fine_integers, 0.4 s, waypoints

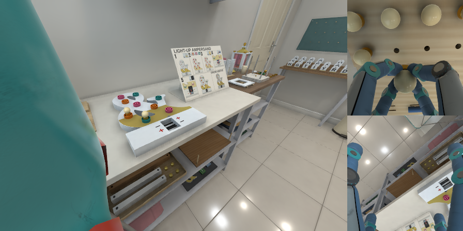R 350 47 383, 0 0 -100, 0 100 0, 126, tips 0 -73 123, 72 0 123, 0 72 123, -72 0 123. L -80 743 86, 0 1 -100, 78 63 1, 13, tips 0 13 121, 13 0 120, 0 -14 121, -14 0 121. Base. Head 52 34. Camera 130 69 319, 51 65 -57, 78 -62 0
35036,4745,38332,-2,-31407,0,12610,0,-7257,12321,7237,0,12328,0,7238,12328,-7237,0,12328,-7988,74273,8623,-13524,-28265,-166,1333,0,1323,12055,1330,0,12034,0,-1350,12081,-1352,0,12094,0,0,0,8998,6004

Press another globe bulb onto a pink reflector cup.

35066,4744,38319,-1,-31407,-6,12610,0,-7253,12323,7235,0,12329,0,7235,12329,-7235,0,12329,4002,66544,10631,-13539,-28283,-137,0,0,-836,10553,-1641,0,9656,0,1786,9551,1802,0,9522,0,1,0,8977,5974
